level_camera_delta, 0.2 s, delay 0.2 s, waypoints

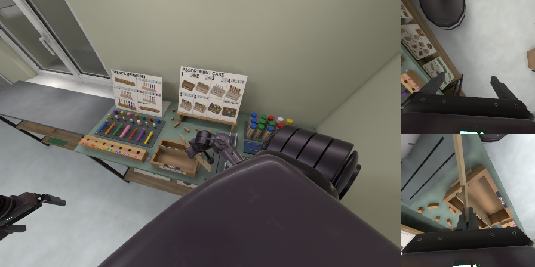R -36 672 355, -23 94 24, -74 -1 -67, 2. L -556 565 49, 0 100 0, -76 0 -65, 110. Base. Head -41 54. Camera 1632, 0 81 58, 100 0 0

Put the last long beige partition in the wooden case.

R435500499502450501498 L500500500500500500500 B500500500
